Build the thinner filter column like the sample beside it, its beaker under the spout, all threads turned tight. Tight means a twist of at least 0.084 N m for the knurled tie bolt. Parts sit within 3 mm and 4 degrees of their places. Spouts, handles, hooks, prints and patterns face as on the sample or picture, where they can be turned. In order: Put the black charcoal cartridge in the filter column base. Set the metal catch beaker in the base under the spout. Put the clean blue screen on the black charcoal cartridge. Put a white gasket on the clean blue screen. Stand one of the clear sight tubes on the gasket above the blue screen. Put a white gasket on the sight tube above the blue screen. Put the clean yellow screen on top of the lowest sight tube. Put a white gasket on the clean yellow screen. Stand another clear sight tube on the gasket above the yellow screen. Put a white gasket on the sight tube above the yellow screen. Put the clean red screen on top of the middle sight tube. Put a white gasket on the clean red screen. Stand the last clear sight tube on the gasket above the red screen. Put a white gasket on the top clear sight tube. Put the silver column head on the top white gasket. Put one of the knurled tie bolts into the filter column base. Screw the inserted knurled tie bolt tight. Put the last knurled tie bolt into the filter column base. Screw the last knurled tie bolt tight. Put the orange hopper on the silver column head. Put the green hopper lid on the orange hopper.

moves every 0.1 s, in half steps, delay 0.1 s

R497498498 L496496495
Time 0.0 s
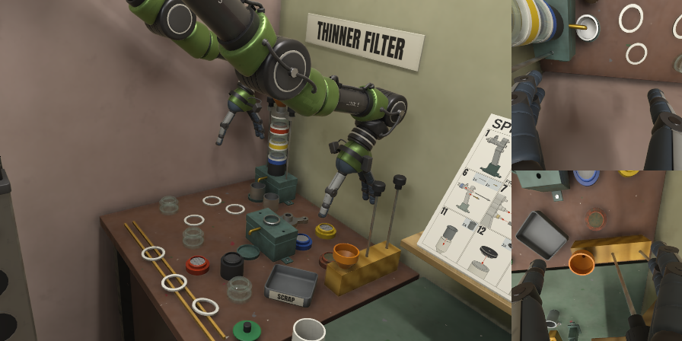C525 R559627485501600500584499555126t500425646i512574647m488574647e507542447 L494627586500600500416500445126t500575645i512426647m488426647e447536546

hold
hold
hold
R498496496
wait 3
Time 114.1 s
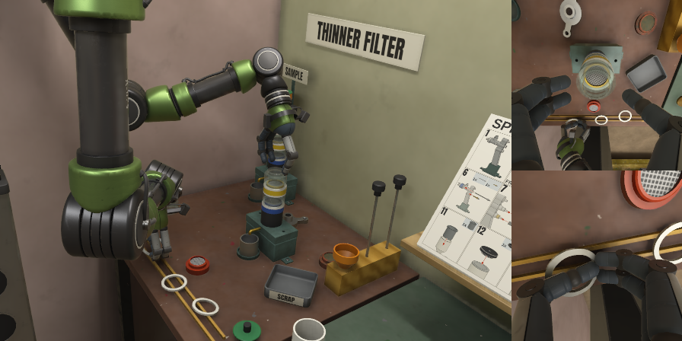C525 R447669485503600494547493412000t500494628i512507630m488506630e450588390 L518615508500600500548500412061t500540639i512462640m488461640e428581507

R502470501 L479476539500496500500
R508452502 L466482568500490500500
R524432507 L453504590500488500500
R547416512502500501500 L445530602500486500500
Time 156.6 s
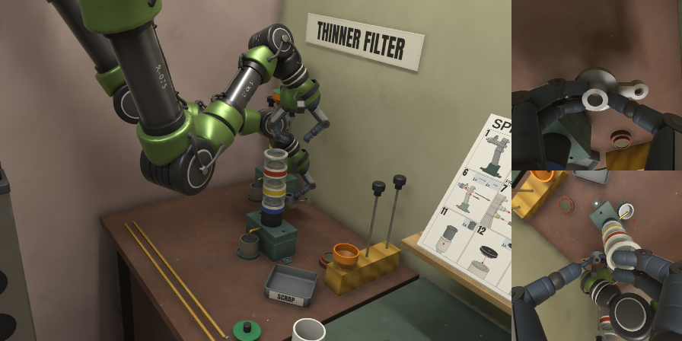C525 R530597502502600506400502500033t500474629i512525630m488525630e468583435 L531651537500600500600500504020t500519629i512482631m488482631e432578512

R627504471496524500500 L486380480500546500500
R627504471496524500500 L487382478500546500500
R627506471497524501500 L487386478499546502500
R626506473497524501500 L487388476499546502500
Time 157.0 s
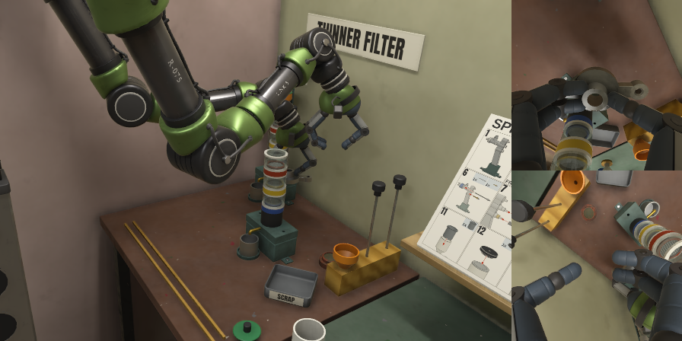C525 R552598498502600504401501514034t500474629i512525630m488525630e479579439 L529631534501600500598499478020t500519629i512482631m488481630e429580511

R624510472497524501500 L485394475499548502500
R624512472497524501500 L484398472500548500500
R619516473497522501500 L485406467500548500500
R609518474497520501500 L485412463500546500500
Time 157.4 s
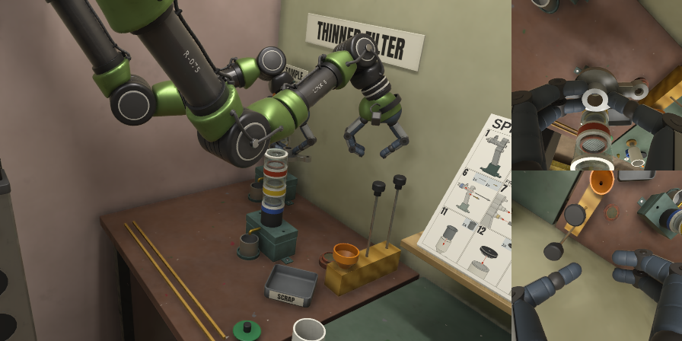C525 R573601493500600502404500528034t500474629i512525630m488525630e492572443 L527614529501600500588500453020t500519629i512482631m488481630e430579512

R587520480497516501500 L482422456499546502500
R560520485498512499500 L478432452499546502500
R531514491 L475446445499546502500
L473456440499546502500
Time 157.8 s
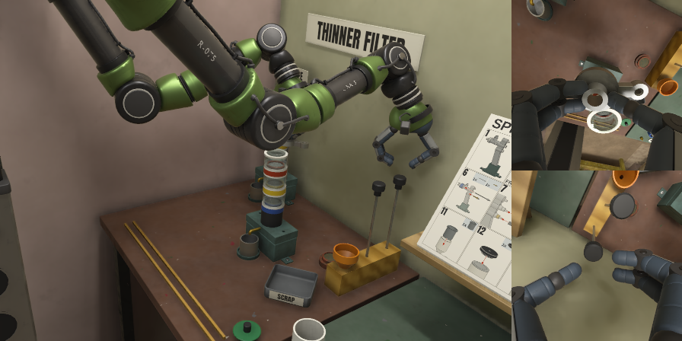C525 R588604490499600500407499536034t500474629i512525630m488525630e502564445 L524601522500600500572500431020t500519629i512482631m488481630e433578512

L471470436500544500500
L471484436500540500500
L475500445500532500500
L483510459499524502500
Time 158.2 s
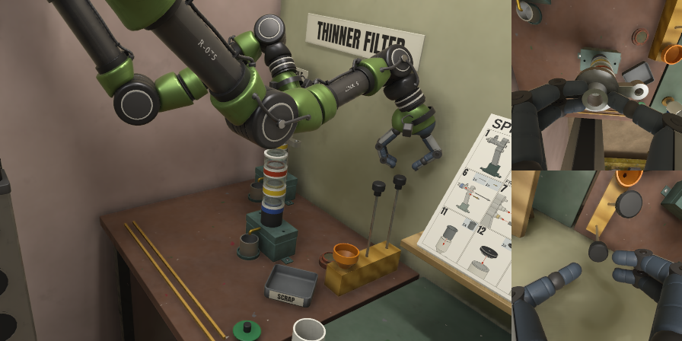C525 R589605489500600500407500537034t500474629i512525630m488525630e503563445 L519597512500600500553500415020t500519629i512482631m488481630e433578509

L488510477i500504498
hold
hold
L497500498498500499500
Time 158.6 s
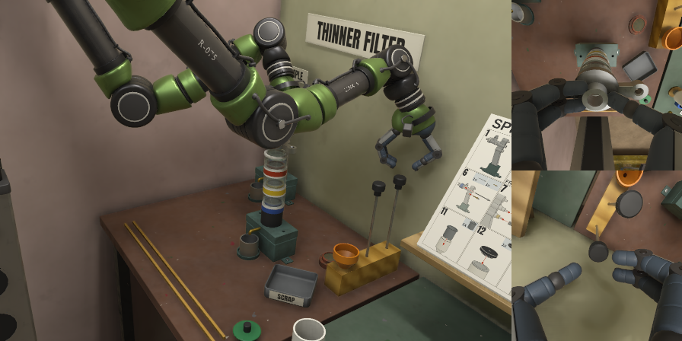C525 R589605489500600500407500537034t500474629i512525630m488525630e503563445 L518598508500600500546500411020t500519629i512482631m488481630e432579508

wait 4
R497496501
hold
hold
hold
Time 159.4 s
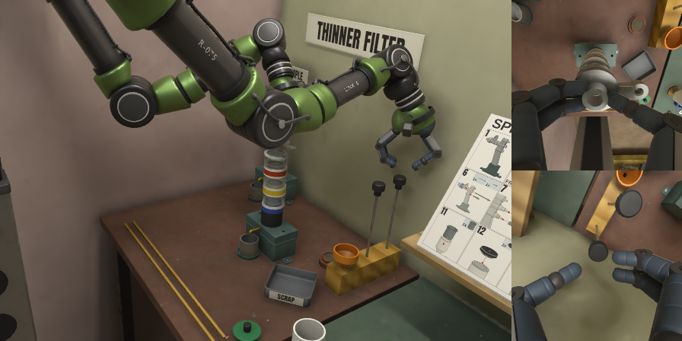C525 R589605490500600500407500537034t500474629i512525630m488525630e503563445 L518599508500600499546499411020t500519629i512482631m488481630e432579508

R497510498 L497506501503502499500
R497522498 L496512502507504497500
R495536497 L495520501508506498500
R495542497 L496520500
